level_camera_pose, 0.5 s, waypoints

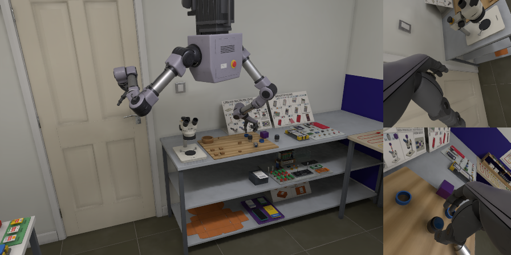R 419 761 2048, 0 100 0, 95 0 31, 53, tips 15 13 125, 24 81 126, 5 81 125, -11 40 66, -27 38 60. L -438 427 1741, -42 90 7, -61 -23 -76, 96, tips 15 12 123, 26 -106 124, 5 -106 125, -16 -106 122, -40 -102 103. Base. Camera 1639, -2 33 94, 100 5 0
R605690762500600500595500531053t500500500i500500500m500500500r500500500l500500500 L391607685458590507439477424096t500500500i500500500m500500500r500500500l500500500 B500500500

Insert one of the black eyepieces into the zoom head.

R605702762500600500595500531053m500500499 L390607685458590507439477424096i500499500
